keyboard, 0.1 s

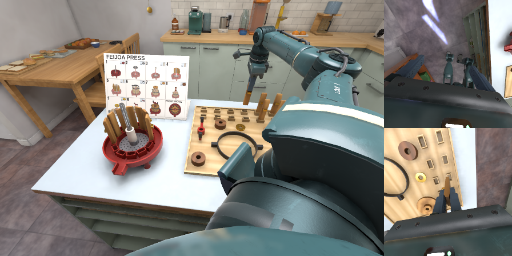R 261 343 674, 2 99 10, 12 -11 99, 11. L -438 170 -9, 0 100 0, 65 0 76, 110. Base. Head -50 41. Camera 512, 0 66 75, 100 0 0

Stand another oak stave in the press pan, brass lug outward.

R> a19 r10 s10 e2 x5
